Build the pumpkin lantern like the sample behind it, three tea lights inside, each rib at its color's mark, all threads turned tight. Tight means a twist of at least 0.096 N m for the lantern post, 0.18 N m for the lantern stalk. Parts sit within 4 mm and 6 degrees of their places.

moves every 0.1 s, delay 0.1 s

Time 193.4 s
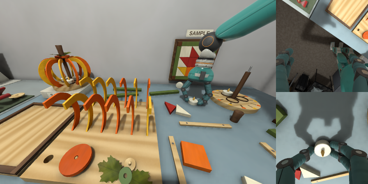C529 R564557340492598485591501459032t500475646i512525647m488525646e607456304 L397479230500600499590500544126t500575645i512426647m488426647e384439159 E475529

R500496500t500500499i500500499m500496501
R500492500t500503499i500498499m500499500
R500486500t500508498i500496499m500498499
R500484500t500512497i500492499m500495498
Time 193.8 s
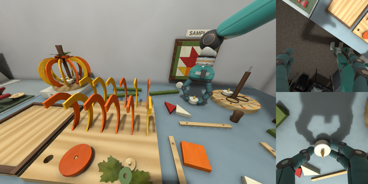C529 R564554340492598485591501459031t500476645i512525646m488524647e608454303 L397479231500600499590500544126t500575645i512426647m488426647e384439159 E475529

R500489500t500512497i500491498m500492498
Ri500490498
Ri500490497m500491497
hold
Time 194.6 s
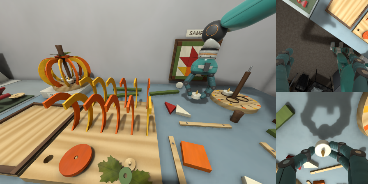C529 R565547339494599484595501469029t500477646i512524647m488523646e610451301 L397479231500600499590500544126t500575645i512426647m488426647e384439159 E475529

R516488498500468500500
R519493498500464499500
R519494498500463499500
R518494497500463500500
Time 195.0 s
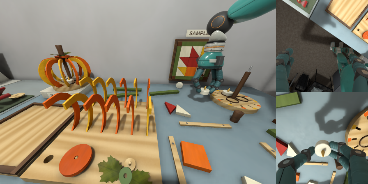C529 R573543339503599484598500520029t500477646i512524647m488523646e613449298 L397480231500600499590500544126t500575645i512426647m488426647e384439159 E475529

R517494497500464500500
R518496498500464499500
R518497498500464499500
R518498497500464500500
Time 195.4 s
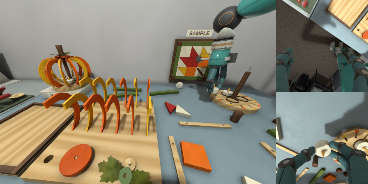C529 R581541336511599488574500567029t500477646i512524647m488523646e615449292 L394480232500600499591500542126t500575645i512426647m488426647e380439161 E475529

R518499497500464500500
R519500497500464500500
R519501497500463500500
R519502497500463500500
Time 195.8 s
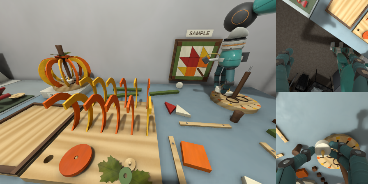C529 R590541337515599497527499596029t500477646i512524647m488523646e622448288 L397480231500600499590500544126t500575645i512426647m488426647e384439159 E475529

R518503497501464500500
R519503497501464500500
R519503497500464500500
R520503498500463500500
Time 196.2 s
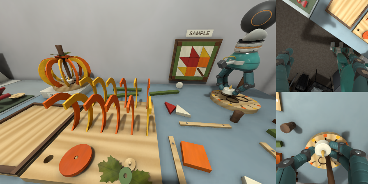C529 R598542336514599506473498596029t500477646i512524647m488523646e628447281 L397480230500600500590500544126t500575645i512426647m488426647e384439159 E475529

R520505498500465500500
R518511501500473500500
R515516503501481500500
R509511503501490500500
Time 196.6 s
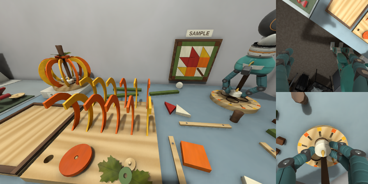C529 R605547334511599513438497578029t500477646i512524647m488523646e628447274 L394480232500600500591500542126t500575645i512426647m488426647e380439161 E475529

R503504501
hold
hold
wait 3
R499500500
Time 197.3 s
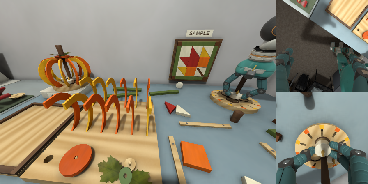C529 R606547337510599513434496575029t500477646i512524647m488523646e630446277 L397480231500600499590500544126t500575645i512426647m488426647e384439159 E475529

hold
hold
hold
R501503501499500500500
R502506502498500499500
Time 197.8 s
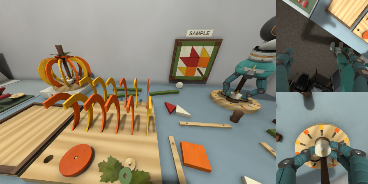C529 R606548337510599513434497575029t500477646i512524647m488523646e630447277 L397480230500600500590500544126t500575645i512426647m488426647e384439159 E475529

R501507502
R500506501
R500506500
R500506500
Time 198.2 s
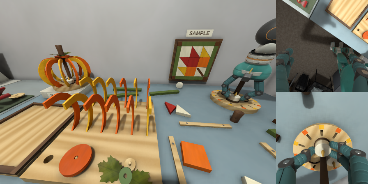C529 R606551337511599512434498575029t500477646i512524647m488523646e629448279 L397480230500600499590500544126t500575645i512426647m488426647e384439159 E475529

R500505500
R500504500
hold
hold
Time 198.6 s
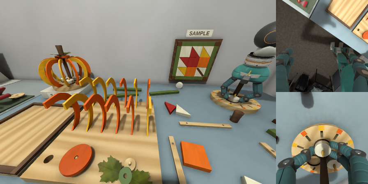C529 R606552335511599512436498577029t500477646i512524646m488523646e627448277 L394480232500600499591500542126t500575645i512426647m488426647e380439161 E475529

hold
Ri500492498m500493498
R500500499t500505498i500496499m500497499
Rt500499500i500501500m500501500
R500500500t500498500i500501500m500501500
Rt500497500i500503500m500503500
Rt500496500i500504500m500504500
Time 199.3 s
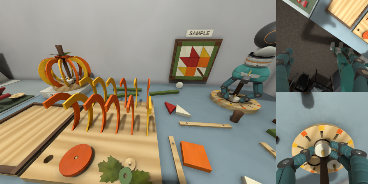C529 R606552337511599512434498575033t500475646i512525646m488524646e629448280 L397480231500600499590500544126t500575645i512426647m488426647e384439159 E475529

Rt500492500i500507500m500507500
R500498500i500504500m500505500
R500495500t500496500
R499490500i500501500
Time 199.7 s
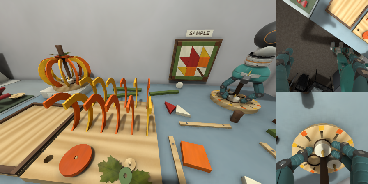C529 R606552337511599512434498575045t500468646i512531646m488530646e629448280 L397480231500600499590500544126t500575645i512426647m488426647e384439159 E475529

R498486499
R497480496
R495476495
R496484497
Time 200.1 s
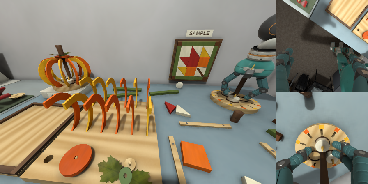C529 R605544336511599512434498575046t500468646i512531646m488531646e631445275 L397480231500600499590500544126t500575645i512426647m488426647e384439159 E475529

hold
hold
hold
R500500500
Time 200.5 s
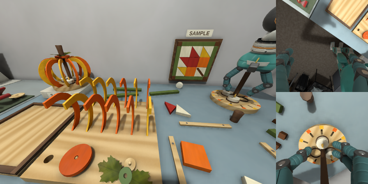C529 R604542333511599512436498576046t500468646i512531646m488531646e629445272 L394480232500600499591500542126t500575645i512426647m488426647e380439161 E475529

hold
R496496499t500505500i500495500m500496500
R488488498499499501500
R473488494499499502500t500505500i500495500m500496500
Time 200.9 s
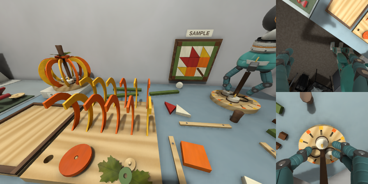C529 R602539335510599511434498575040t500471646i512528646m488529646e631445274 L397480231500600499590500544126t500575645i512426647m488426647e384439159 E475529

R454496490498499504500t500506500i500495500m500496500
R441503488497498504500t500505500i500495500m500496500
R436504488497498504500t500506500i500495500m500496500
R436506487498498504500t500506500i500495500m500496500
